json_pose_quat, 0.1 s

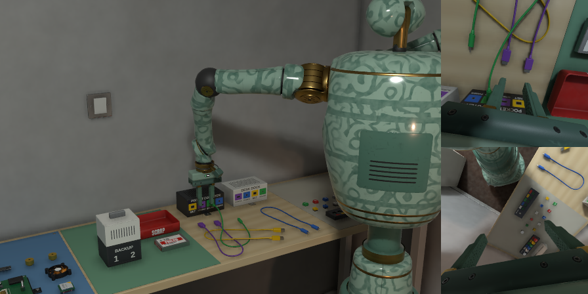R 344 55 366, 0 0 -100, 0 100 0, 110. L 160 620 83, 1 0 -100, -63 78 -1, 33. Base. Camera -1538 72 812, 92 27 -28, 27 -96 -1
{"right": {"position": [0.344, 0.055, 0.366], "rotation": [0.000, 0.000, 1.000, 0.000], "gripper": 0.110}, "left": {"position": [0.160, 0.620, 0.083], "rotation": [0.004, -0.335, 0.942, -0.003], "gripper": 0.033}, "base": [0.000, 0.000, 0.000]}

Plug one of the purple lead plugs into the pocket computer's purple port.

{"left": {"position": [0.129, 0.623, 0.079], "rotation": [-0.002, -0.319, 0.948, -0.005]}}
